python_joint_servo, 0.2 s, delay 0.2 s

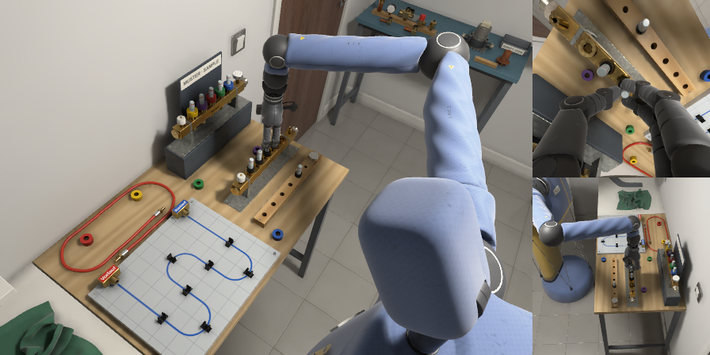R joints 113 53 -120 97 -78 12 -13, 774 -446 167, -1 -1 -100, -83 56 0, 0, tips 0 -11 176, 15 9 178, -15 12 177. Torso joints 735. Camera 85 301 1118, 45 -49 -75, -67 -74 9
arm.servo_j([1.978, 0.919, -2.087, 1.700, -1.365, 0.211, -0.232])
arm.gripper.move(0.000)
arm.move_thumb(0.000, -0.011, 0.176)
arm.move_index(0.015, 0.009, 0.178)
arm.move_middle(-0.015, 0.012, 0.177)
torso.move(0.735)

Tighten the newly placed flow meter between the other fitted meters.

arm.servo_j([1.937, 0.936, -2.018, 1.700, -1.404, 0.183, 0.534])
arm.gripper.move(0.001)
arm.move_thumb(0.000, 0.001, 0.170)
arm.move_index(0.015, -0.001, 0.173)
arm.move_middle(-0.015, 0.003, 0.174)
